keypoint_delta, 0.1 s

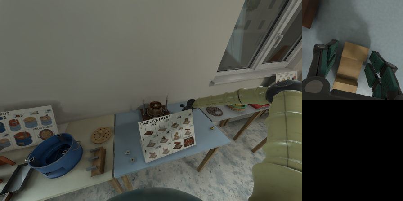R 320 747 718, -10 96 27, 94 1 34, 67. Base. Camera 779, 0 60 80, 100 0 0

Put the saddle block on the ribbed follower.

R499500499539500514463499487 B500500500
